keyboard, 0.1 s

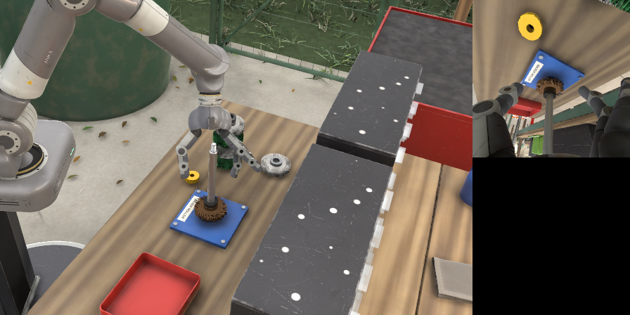R -9 907 1034, 5 89 -45, 99 0 11, 108, tips 0 -67 176, 30 124 157, 0 64 178, -30 124 157. Camera 1012, 4 64 77, 100 -7 0

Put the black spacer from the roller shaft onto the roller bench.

> d1 f3 s5 x5 thumb 0 3 0 middle 0 -4 0
